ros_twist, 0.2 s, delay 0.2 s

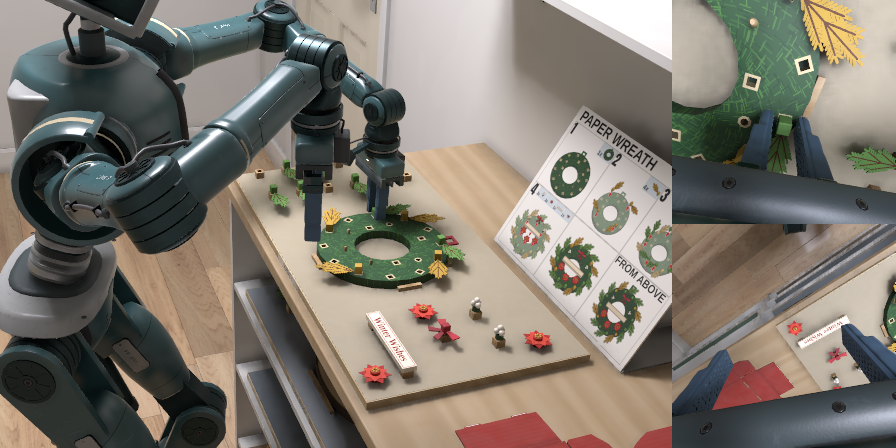R 363 -235 1150, 0 0 -100, 0 100 0, 110. L 479 247 887, -2 -1 -100, -42 91 0, 22. Base. Camera 373 -1370 1778, 2 87 -50, 100 0 3

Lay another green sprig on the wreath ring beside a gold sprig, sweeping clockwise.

right_twist: {linear: {x: 0.000, y: 0.000, z: 0.000}, angular: {x: 0.00, y: 0.00, z: 0.00}}
right_gripper: {position: 0.110}
left_twist: {linear: {x: -0.021, y: 0.041, z: 0.061}, angular: {x: 0.04, y: 0.03, z: 0.28}}
left_gripper: {position: 0.022}
cmd_vel: {linear: {x: 0.000, y: 0.000}, angular: {z: 0.00}}
